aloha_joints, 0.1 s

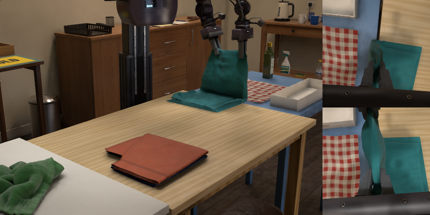R joints 93 -6 -96 88 -77 -20 163, 461 155 219, 39 14 -91, 33 -94 0, 14. L joints 103 29 -112 76 -77 11 156, 583 199 218, 5 2 -100, 33 -94 0, 9. Torso joints 778. Base. Camera 2061 -1059 582, -83 47 -30, 49 87 -1
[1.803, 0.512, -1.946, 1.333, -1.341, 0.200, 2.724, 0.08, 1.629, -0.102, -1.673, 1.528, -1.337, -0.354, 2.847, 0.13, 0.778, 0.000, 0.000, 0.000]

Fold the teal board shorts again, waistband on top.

[1.803, 0.512, -1.946, 1.335, -1.341, 0.199, 2.725, 0.07, 1.629, -0.100, -1.673, 1.529, -1.337, -0.354, 2.847, 0.09, 0.778, 0.000, -0.001, -0.002]
